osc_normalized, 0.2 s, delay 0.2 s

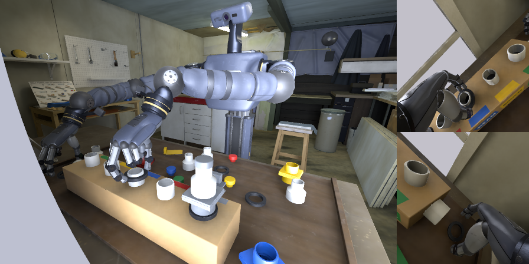R 741 -298 43, 2 0 -100, 98 17 2, 77, tips 15 1 124, 24 93 126, 6 93 125, -10 41 66, -21 39 60. L 731 27 114, 1 1 -100, -98 18 -1, 48, tips 13 -11 125, 24 -73 125, 6 -75 125, -10 -42 57, -22 -41 52. Base. Camera 972 344 321, -82 -49 -29, -51 86 0

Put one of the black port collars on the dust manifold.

[0.000, 0.000, 0.000, 0.000, 0.000, 0.000, -0.60, 0.000, 0.000, 0.000, 0.000, 0.000, 0.000, 0.000, 0.000, 0.000, 0.000, 0.000, 0.000, 0.000, 0.000, 0.000, -0.001, 0.002, -0.030, 0.000, 0.000, 0.000, 0.32, 0.000, 0.000, 0.000, 0.000, 0.000, 0.000, 0.000, 0.000, 0.000, 0.000, 0.000, 0.000, 0.000, 0.000, 0.000, 0.000, 0.000, 0.000]
